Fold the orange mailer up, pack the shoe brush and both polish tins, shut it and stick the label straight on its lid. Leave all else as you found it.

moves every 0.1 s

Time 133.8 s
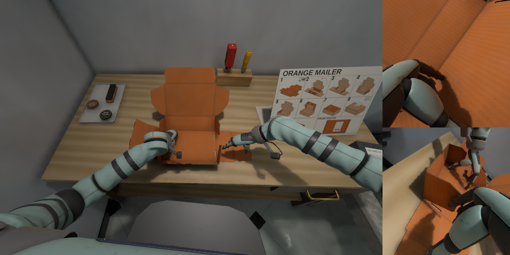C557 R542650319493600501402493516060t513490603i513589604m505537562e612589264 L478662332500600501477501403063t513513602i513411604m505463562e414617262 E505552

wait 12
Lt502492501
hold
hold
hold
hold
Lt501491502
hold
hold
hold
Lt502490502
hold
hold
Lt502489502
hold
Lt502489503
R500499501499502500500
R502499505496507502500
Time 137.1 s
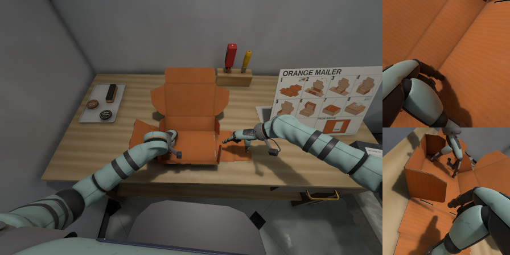C557 R543651324484598489409490541060t513490603i513589604m505537562e612590264 L478662332500600501477501403061t513512602i513412604m505463562e414617263 E505552

R501501511491516505500 Lt502494500
R501501511492516505500
R500501511493516505500 Lt503493501
R499501510494516506500 Lt503493502
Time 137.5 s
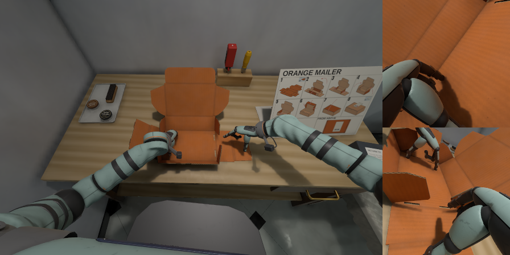C557 R543651328472595483423489563060t513490603i513589604m505537562e611591264 L478662332500600501477501403062t513512601i513412604m505463562e414617262 E505552

R498502510494516506500 Lt503492502
R497502510494516506500
R495502509495516506500 Lt503491502
R494503509495516506500
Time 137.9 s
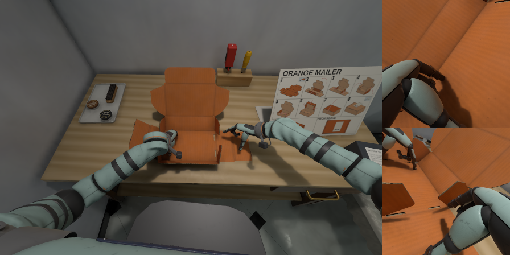C557 R542652332459590483442489581060t513490603i513589604m505537562e610593263 L478662332500600501477501403062t513512602i513412604m505463562e414617262 E505552

R494503509494516507500 Lt503491502
R494503510494517507500
R494503510495516506500
R493504512495515508500 Lt503490502
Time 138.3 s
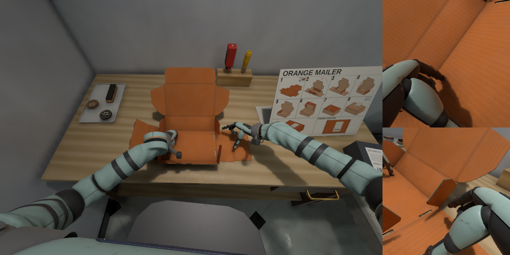C557 R539654337446583487464492593060t513490603i513589604m505537562e608595263 L478662332500600501477501403062t513512602i513412604m505463562e414617262 E505552

R493507514494513510500
R493509515493512511500
R491510516493511512500
R488511517492507514500
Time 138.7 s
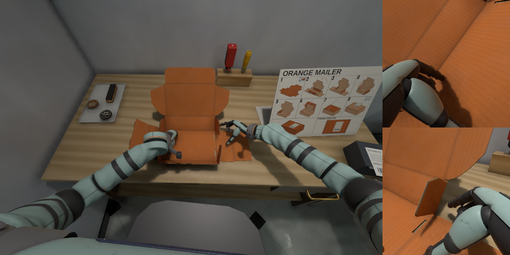C557 R535658343430570488481498598060t513490603i513589604m505537562e601601264 L478662332500600501477501403062t513512602i513412604m505463562e414617262 E505552

R485511516492502513500 Lt503490503
R484507510495494508500
R486502504500488503500
R492498500508489500500 Lt503489503
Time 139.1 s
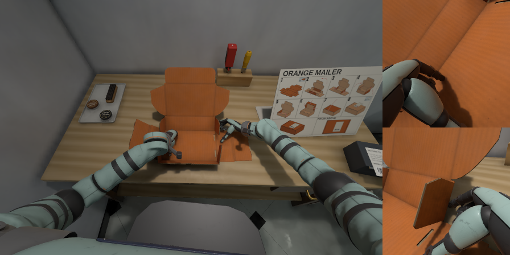C557 R529660346425562478471499596060t513490603i513589604m505537562e587605270 L478662332501600501477501403062t513513602i513413604m505463562e415617262 E505552

R498496498514492499500
R500495497517494499500
R500493496518496499500 Lt503490502
R499491494518496499500 Lt504490502
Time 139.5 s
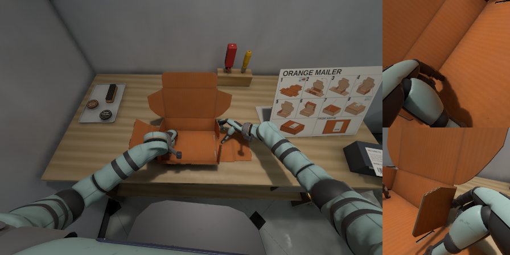C557 R529658345427568488463476590061t513490603i512589604m505537562e586609266 L478662332500600501477501403062t513512602i513413604m505463562e414617262 E505552

R499491493516496499500i501501500 Lt504491502
R499497493512497500500 Lt504491501
R499502494508499501500 Lt504492501
R499505493506499501500
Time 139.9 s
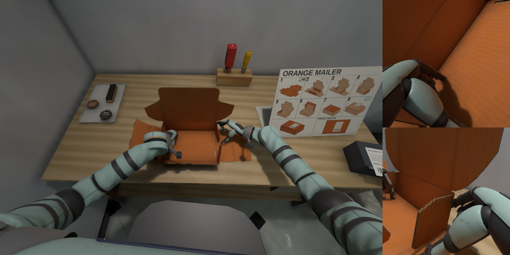C557 R529657343428569497460462583060t515491604i512590603m505537562e586612261 L478662332500600501477501403062t513512602i513412604m505463562e414617263 E505552

R498507493505499501500 Lt504493501
R497507494503500501500t496497499i501499501e497505495
R497507496502500501500t494496498i502498501e498503497
Rt493494498
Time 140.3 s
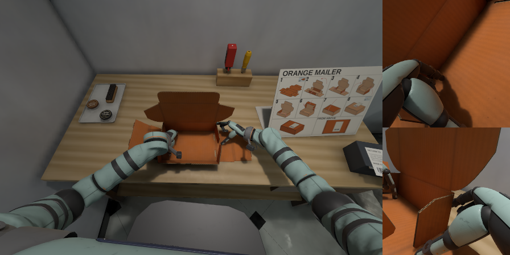C557 R529657343427569498459459582057t518494605i512591603m505537562e586612260 L478662332500600501477501403062t513512602i513412604m505463562e414617263 E505552

Rt491493497i502497501
Rt490492497
Rt489491496 Lt504492502
Rt488490496i502498501
Rt487490495
Rt486489495
Rt485489495
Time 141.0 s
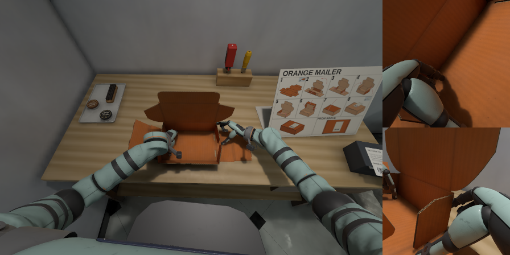C557 R529657343427569498460459582057t517493604i513589604m505537562e587612260 L478662333500600501477501403062t513512602i513412604m505463562e414617263 E505552

Rt485489494
Rt484488494i502498501 L499510499e492494509
Rt483488494 Le484485521
Rt483488493 Le482479527
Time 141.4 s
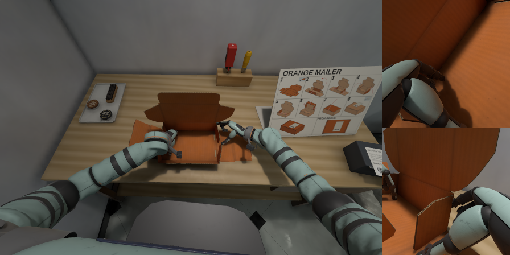C557 R529656343427568498460459582058t516492604i513589604m505537562e587612260 L478661333500600501477501403062t513512602i513413604m505463562e411614268 E505552

Rt482487492 Le485477528
Rt482487492i502498500 Lt504491502e488476528
Rt481487491 Le493483520
Rt481486491i502498500
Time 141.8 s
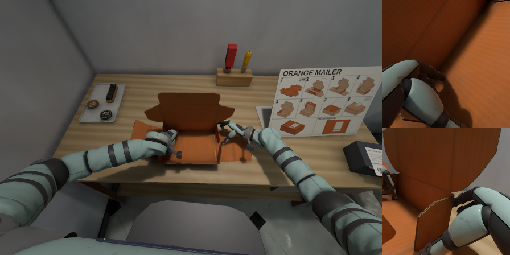C557 R529656343427568498460460582058t515492604i513587604m505537562e587612260 L478661333500600501477501403062t513513602i513413604m505463562e406603280 E505552

Rt481486491i502497501
Rt480486490i501496501
Ri502495502
Rt479485489i501493502
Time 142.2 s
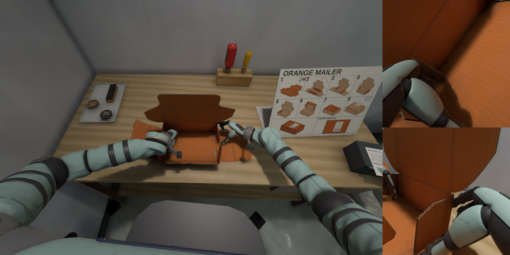C557 R529656343427568498460460582057t515491604i513585604m505537562e587612260 L478661333501600501477501403062t513512602i513413604m505463562e406603280 E505552

Ri501493502
Ri501492502
Rt479485489i501492502
Ri502491502 Li500513503
hold
Ri502491502
hold
Rt478486489
hold
Rt478487490 L499496497
